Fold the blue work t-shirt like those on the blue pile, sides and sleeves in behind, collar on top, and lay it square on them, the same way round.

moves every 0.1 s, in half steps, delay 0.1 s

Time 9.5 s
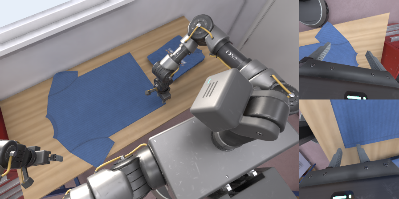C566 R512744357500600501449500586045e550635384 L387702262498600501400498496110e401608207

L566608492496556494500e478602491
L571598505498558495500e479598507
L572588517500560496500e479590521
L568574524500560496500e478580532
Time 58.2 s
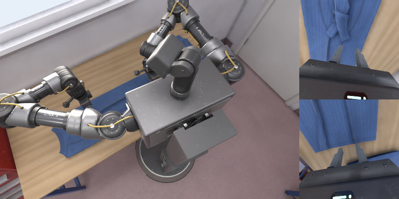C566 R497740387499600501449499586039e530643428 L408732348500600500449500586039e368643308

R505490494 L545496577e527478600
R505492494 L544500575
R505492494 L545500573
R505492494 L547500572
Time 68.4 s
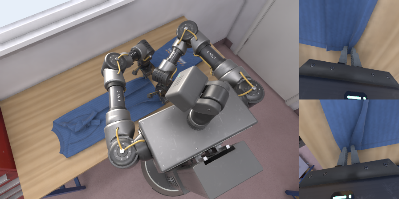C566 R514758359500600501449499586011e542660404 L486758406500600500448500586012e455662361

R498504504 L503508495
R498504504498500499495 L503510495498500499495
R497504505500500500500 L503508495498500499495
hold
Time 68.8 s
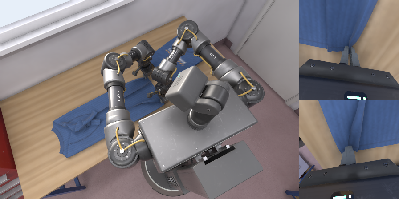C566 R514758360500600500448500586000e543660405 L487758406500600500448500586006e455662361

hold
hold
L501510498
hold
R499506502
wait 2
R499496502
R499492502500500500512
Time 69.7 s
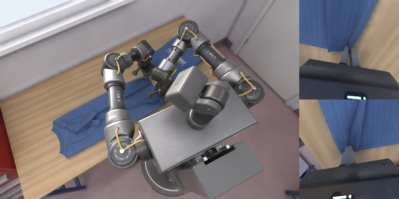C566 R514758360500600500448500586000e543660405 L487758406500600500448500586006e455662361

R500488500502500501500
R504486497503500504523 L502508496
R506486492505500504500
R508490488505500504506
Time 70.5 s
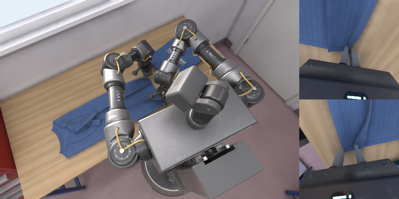C566 R515754357497600505449494586031e539657403 L487758406500600500448500586006e454662361

R504514497
R500514500
R500514500
R500512500
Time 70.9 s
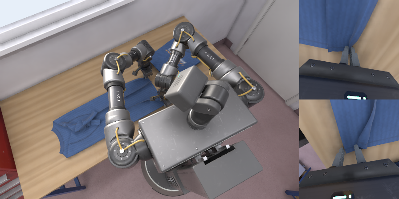C566 R516757356496600506449493585031e538660402 L487758406500600500448500586006e454662360

hold
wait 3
R500502500
R500504500
hold
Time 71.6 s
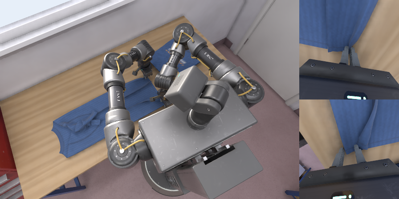C566 R516758356496600506449493585032e538661402 L487758406500600500448500586006e454662360

hold
R500504500
hold
hold
R500506500
hold
R500504500
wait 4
R500506500
hold
hold
hold
R499504502498500499497
hold
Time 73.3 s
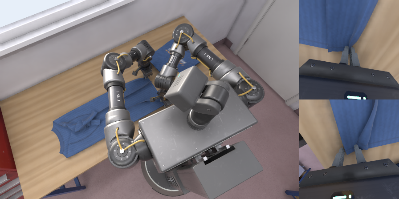C566 R516758356496600507449492585031e538661401 L487758405500600500448500586006e454662361

R498506504498500499493
R498506504
R499504502498500499496
R498504504
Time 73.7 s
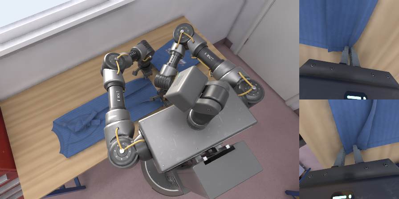C566 R516758356496600507448492585021e538661402 L487758405500600500448500586006e454662360

R498506504498500499497
R498504504
R498504504498500499496
hold
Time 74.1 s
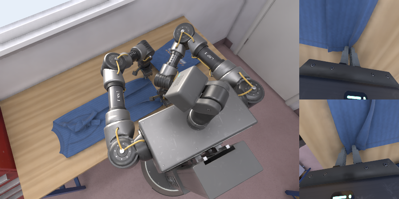C566 R515758357496600506448493585015e538661402 L487758405500600500448500586006e454662360

R498506504498502499496
R497506505
R498504504500500500497
R497504505
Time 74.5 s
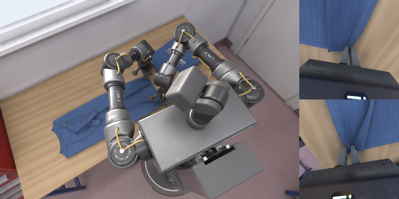C566 R515758357496600506449493586010e539661402 L487758405500600500448500586006e454662360

R498506504500500500495
R497504505498500499495
hold
hold
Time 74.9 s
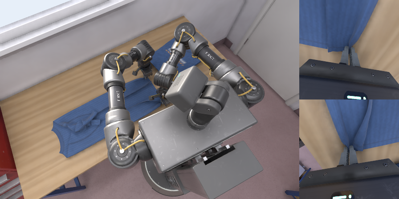C566 R515758358496600506449493585005e540661403 L487758405500600500448500586006e454662360

R499506502
R499506502501500498490
hold
R499504502500500500500
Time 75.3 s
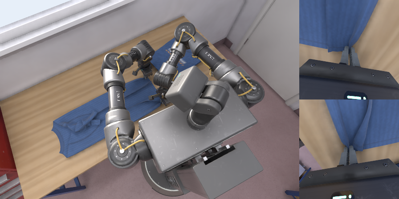C566 R515758358497600506449493585004e539661402 L487758405500600500448500586006e454662360

hold
hold
hold
R502502501 L501506498
R502498501 L501502498
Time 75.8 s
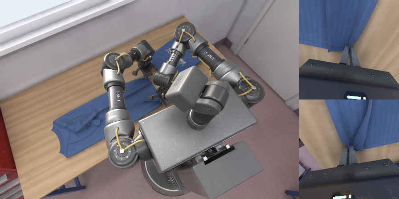C566 R515758358496600506449493586004e540661403 L487758405500600500448500586006e454662360

R502492501 L503496499
R501484503498500499500 L503488499501500498500
R501476503 L504478502
R504470502496500500500 L502470501
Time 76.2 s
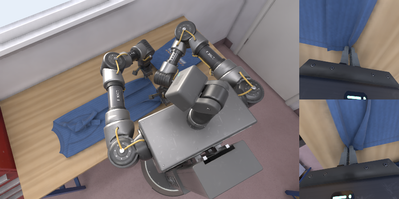C566 R515756358496600505449494586004e540659403 L487757405501600500449500586006e454662360

R505466503 L505464503501500498500
R505460503496500500500 L505458503502500496500
R507454503496500500500 L507454503502500496500
R507448503496500500500 L506450505502500496500
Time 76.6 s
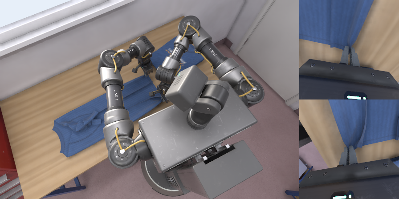C566 R516748359496600502449496586004e544652405 L488748406502600501449500586006e452656360

R509448504494500499500 L511448505502500496500
R511446505493500501500 L510444507503500495500
R512444508 L513444506
R512444508495500502500 L512444508502500496500
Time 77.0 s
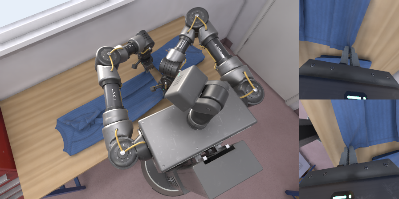C566 R518738360495600499449499586004e549645407 L490739407505600503449500586006e451651359

R514444507 L516444508503500495500
R516444508497500501500e540448504 L515444510503500495500
R517444511499500502500e542444500 L517444511503500495500
R517446511 L517444511503500495500e509462495
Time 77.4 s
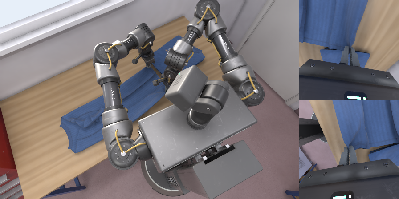C566 R520727362494600497449500586004e557636408 L492728409508600504449501586006e451645359

R521446512499500502500 L521444512503500495500
R521444512497500501500 L523444513503500495500
R523444511496498503500 L523446513e519462494
R523446511 L523446513504500497500e520456492
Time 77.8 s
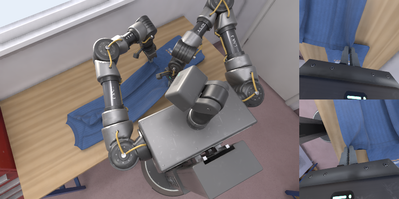C566 R524717364493600496449500586004e566626408 L496717411512599506449501586006e453638358

R523446513499500502500 L523446513504500495500e520456492
R523446513499500502500 L523446511503500495500
R521446512 L521446512503500495500
R521448512499500502500 L520446514503500495500
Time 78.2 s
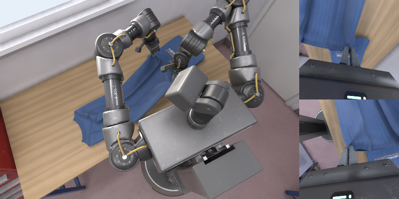C566 R529705367491599495448500586004e581617407 L501705414515599508449501586006e458629356

R523448513 L522448515504500495500
R523448513497500501500 L523448513505500494500
R523448513 L523450511
R523450513499500502500e558472481 L523448513503500495500
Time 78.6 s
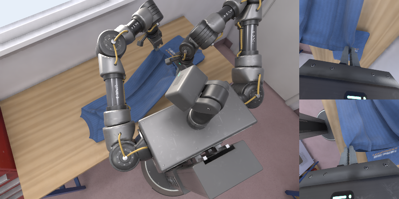C566 R533694369490599494449500586004e592611405 L505695417518598511449500586006e461624355

R521452512499500502500 L523450513503500495500
R521454512 L523452513503500493500
R519456511 L521458512
R519460511 L516462512503500495500
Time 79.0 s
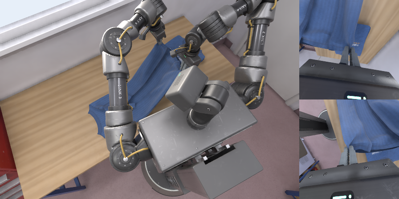C566 R537685372489599494449500586004e602607401 L510686419522597512449501586006e467620354

R516466508499500502500 L515466510
R514470507 L514470509504500497500e515480492
R512478508 L513476506504500497500e512480493
R510482507 L509482504e508484493
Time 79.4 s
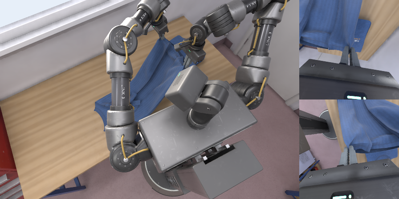C566 R541679374488599493449500586004e609605399 L513680421524596514449500586006e471617352

R505486504 L505486504
R504490502 L503490504
hold
hold
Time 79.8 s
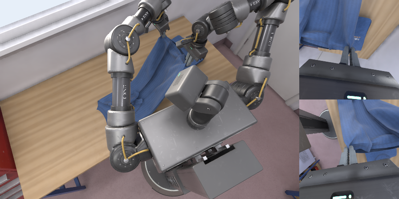C566 R542677374488599493449500586004e610605398 L514678422525596514449500586006e472616352

hold
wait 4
R495500496 L496500498
R490500493 L492500494
R483500489 L484500488
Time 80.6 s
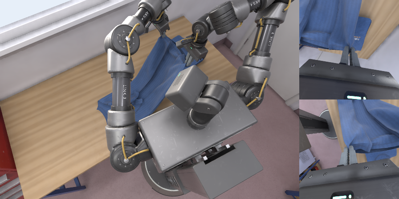C566 R541677374488599493449500586004e610605398 L513678421525596514449500586006e472616352

R475502483 L475500483
R467502477 L466502479
R461504475 L461504475499498502500
R455506469e442486496 L453504468
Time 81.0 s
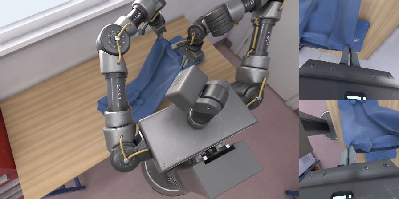C566 R535678370488599493449500586004e602603398 L507679418524596514449500586006e462614350

R450508465e435484493 L449506464499500502500
R445508462 L445508462499500502500
R443508461 L445508462
R442510463500500500500 L445510462497500501500
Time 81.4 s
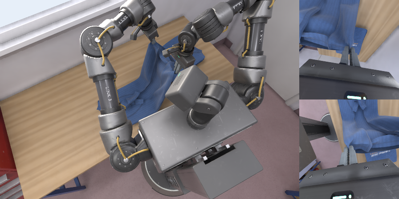C566 R525680363489599493449500586004e588601397 L497680411523596514448500586006e448614347

R445512462 L444512464496500503500
R447514463 L445512462
R447514463500498500500 L445512462e444498473
R447514463 L445514462499500502500
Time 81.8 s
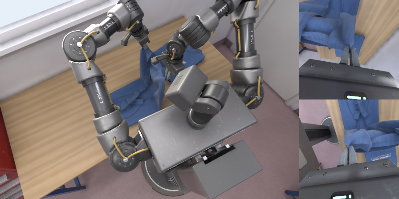C566 R514682356489599493449500586004e573600395 L486683404522597513448500586006e436615343

R445514462 L447514463
R446516465500500500500 L447516463499500502500
R448518466e433502474 L448516466
R448520466e434502470 L448518466
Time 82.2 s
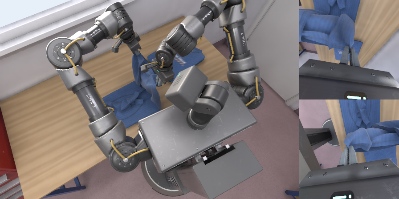C566 R504686349490599494448500585004e559601391 L476686397521597513448500586006e425616337

R448520466500500500500 L448520466499500502500
R449522464500500500500 L449524464
R449524464 L449524464
R450524467500500500500 L450526467
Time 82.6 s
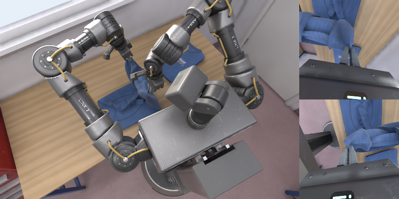C566 R493690342490599494448500586004e547603385 L466690390520597513448500586006e415619331

R451524467 L451526467
R456524472500500500500 L457526470497500501500
R463522475 L461522475e473506473
R470518479 L469518481e479504479
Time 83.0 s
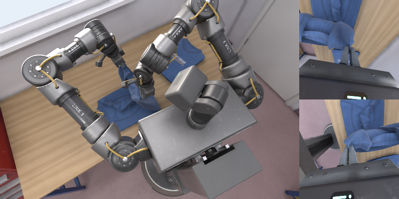C566 R484695337491599494448501586004e537606380 L457695384520597512448500586006e408622325

R477514482500500500500 L477514484
R484510488 L484510488
R488506492 L488508492
hold
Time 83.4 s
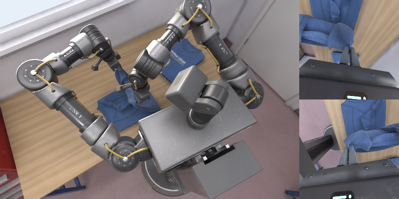C566 R481697334491599494448501586004e532608377 L453697382520597512448500586006e405623322

R498502499
hold
hold
hold
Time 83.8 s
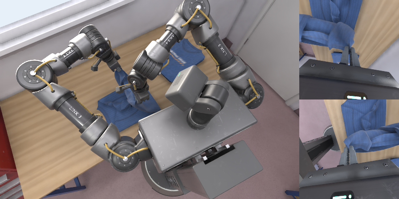C566 R480697334491599494448501586004e532608377 L453698382520597512448501586006e405623322

hold
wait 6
R502498501 L502498501 B500500501
B500500503
R504500502 L504500502 B500500505
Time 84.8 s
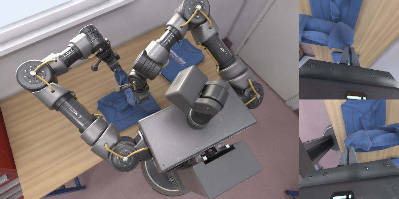C566 R480697334491599494448501585004e532608377 L453697381520597512448501585006e405623322

R504500502500502500500 L505500503 B500500507
R503500504 L506500505502502501500 B500500509
R505500504500502500500 L508500506 B500500510
R505500507500504500500 L511500510500504500500 B500500511
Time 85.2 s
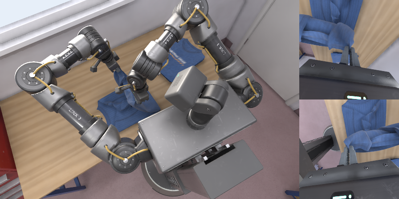C566 R480697333491599494447501585004e530608378 L451698380520597513447500585006e404623320

R509500509 L516500512500504500500 B500500512
R511498510500504500500 L517500515500506500500 B500500514
R511500510500504500500 L519500516 B500500516
R510500512500506500500 L521498517500506500500 B500500517
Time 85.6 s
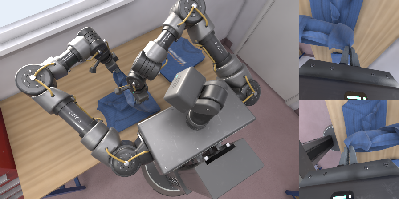C566 R479697333491599494446500584004e528608379 L450698379519597512446500584006e405623318

R512500512500506500500 L523498518500506500500 B500500518
R513498515500508500500 L524498523500508500500 B500500519
R514500516500508500500 L528500525500508500500 B500500521
R516500517500508500500 L530500526500508500500 B500500521
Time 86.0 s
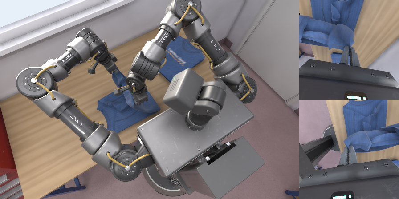C566 R478697332491599494446500584004e524608381 L449698378519597512445500584006e407623315

R516500517500508500500 L530500526500508500500 B500500522
R518498518500508500500 L531500528500508500500 B500500523
R517500519501508498500 L533500529502508501500 B500500524
R519500520501510498500 L534500530502510501500 B500500524
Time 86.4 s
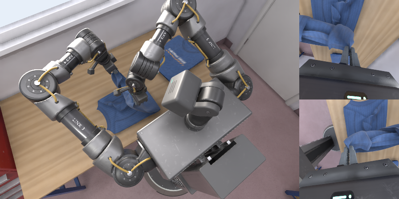C566 R478697331491599494445500583004e520608383 L448698378519597513444500583006e410623312

R519500520500510500500 L536498531500510500500 B500500524
R521498521500510500500 L538500532500510500500e537492534 B500500524
R520498523500510500500 L538500532500510500500 B500500525
R520500523500510500500 L538500532500510500500 B500500525
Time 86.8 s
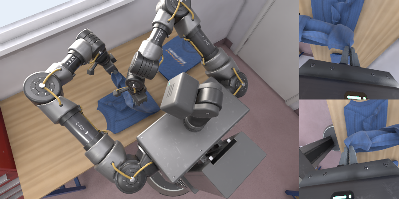C566 R478697331491599494444501583004e516608385 L448698377519597513444500583006e415622310

R518500522500510500500 L535498533500510500500 B500500525
R521500521500512500500 L537500534500510500500 B500500524
R520500523500512500500e521492517 L537500534502510501500 B500500525
R521500521500510500500 L537500534502510501500 B500500524
